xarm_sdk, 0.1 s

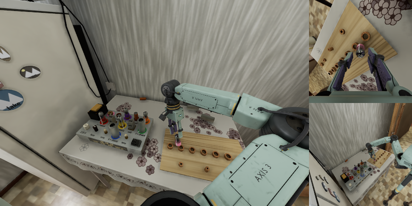R 599 33 101, -19 -27 -94, 58 74 -33, 42. Base. Head 20 38. Camera 237 30 567, 74 27 -62, 34 -94 0
arm.set_servo_cartesian([598.9, 33.3, 100.5, -160.7, 0.9, 142.4])
arm.set_gripper_position(295)
base.move(0.0, 0.0, 0.0)
head.move(20.1, 38.0)

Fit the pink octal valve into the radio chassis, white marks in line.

arm.set_servo_cartesian([594.4, 27.5, 80.1, -160.8, 0.9, 142.4])
base.move(-0.1, 0.1, 0.0)
